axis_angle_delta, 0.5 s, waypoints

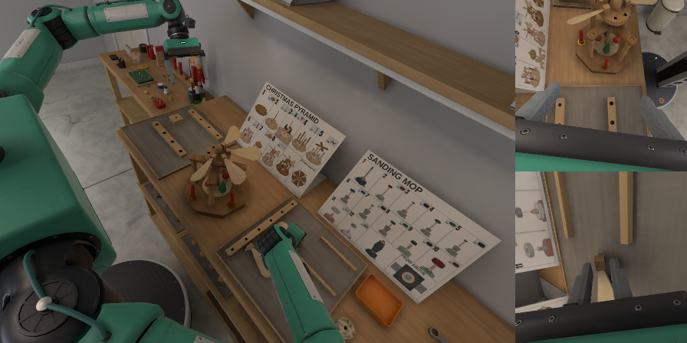R 593 -333 38, 66 -9 -75, -75 -11 -65, 24. L 579 284 328, -11 -60 -79, -99 17 1, 110. Base. Camera 181 -432 773, 52 42 -74, 74 -65 14

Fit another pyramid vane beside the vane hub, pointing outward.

right position: 0.3 -0.1 -0.3; rotation: 0.28 -0.82 0.49 0.1; gripper: 0.0
left position: 0.0 0.0 0.0; gripper: 11.0
base: 0.0 0.0 0.0
